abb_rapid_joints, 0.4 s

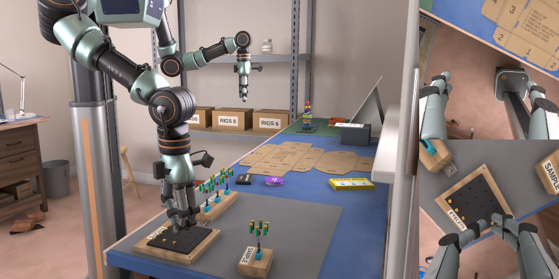R joints -22 55 71 64 -58 32, 267 -608 62, 0 1 -100, 62 -78 -1, 8, tips 0 -13 145, 12 12 146, -12 12 147. L joints 3 18 110 19 -111 96, 419 312 209, 0 0 -100, 0 -100 0, 126, tips 0 75 145, 12 -74 147, -12 -74 147. Torso joints 830. Base. Camera 383 -1301 389, -7 97 -22, 100 6 -3
T_ROB_R: MoveAbsJ [-22.2,55.1,70.7,64.3,-58.1,32.4], vmax, fine, tool0;
T_ROB_R: g_MoveTo 7.6;
T_ROB_R: Set_thumb [0.0,-12.8,145.4];
T_ROB_R: Set_index [11.5,11.7,146.4];
T_ROB_R: Set_middle [-11.5,12.1,146.9];
T_ROB_L: MoveAbsJ [2.9,18.0,109.5,19.5,-111.5,96.4], vmax, fine, tool0;
T_ROB_L: g_MoveTo 126.1;
T_ROB_L: Set_thumb [0.0,75.1,145.4];
T_ROB_L: Set_index [11.5,-74.1,146.5];
T_ROB_L: Set_middle [-11.5,-74.1,146.5];
Set_torso [830.3];
Set_base [0.0,0.0,0.0];

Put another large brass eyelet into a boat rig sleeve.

T_ROB_R: MoveAbsJ [-19.2,52.8,65.6,63.0,-57.7,29.9], vmax, fine, tool0;
T_ROB_R: g_MoveTo 7.4;
T_ROB_R: Set_thumb [0.0,-12.6,145.4];
T_ROB_R: Set_index [11.5,11.4,146.6];
T_ROB_R: Set_middle [-11.5,11.5,146.9];
T_ROB_L: MoveAbsJ [2.9,18.0,109.5,19.4,-111.5,96.4], vmax, fine, tool0;
